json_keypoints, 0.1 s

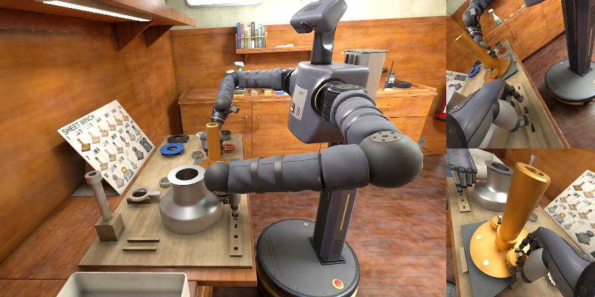R 454 -9 68, -15 21 -96, 83 56 -1, 27, tips 15 17 124, 15 75 125, 6 43 75, -10 40 66, -22 39 59. L 405 324 45, -9 -4 -99, 9 99 -5, 18, tips 15 -24 125, 15 -69 125, 7 -44 74, -10 -40 65, -22 -39 60. Base. Camera 454 867 510, -4 -90 -43, -100 6 -4
{"right": {"points": [472.8, -34.3, 183.6, 435.1, -21.8, 68.0, 473.9, 4.4, 67.7], "thumb": [15.2, 17.3, 124.4], "index": [15.1, 74.9, 125.2], "middle": [6.5, 43.4, 74.7], "ring": [-9.8, 40.1, 66.3], "little": [-21.6, 38.8, 59.5]}, "left": {"points": [416.1, 329.4, 164.7, 406.8, 342.9, 44.3, 403.3, 305.4, 46.3], "thumb": [14.8, -23.8, 124.8], "index": [15.2, -69.2, 125.2], "middle": [6.5, -43.8, 74.0], "ring": [-10.1, -39.7, 65.5], "little": [-21.6, -39.2, 59.5]}, "base": [0.0, 0.0, 0.000]}

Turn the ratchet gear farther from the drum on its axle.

{"right": {"points": [471.3, -35.4, 183.4, 434.8, -20.1, 67.8, 474.8, 3.0, 67.5], "thumb": [15.2, 15.9, 124.3], "index": [15.1, 71.1, 125.2], "middle": [6.5, 43.4, 74.8], "ring": [-9.8, 39.9, 66.5], "little": [-21.1, 39.4, 59.2]}, "left": {"points": [416.3, 329.5, 164.5, 406.9, 343.1, 44.2, 403.4, 305.3, 46.2], "thumb": [14.9, -23.8, 124.8], "index": [14.8, -68.1, 125.2], "middle": [6.2, -44.0, 73.7], "ring": [-10.2, -39.7, 65.2], "little": [-21.3, -39.2, 59.5]}}
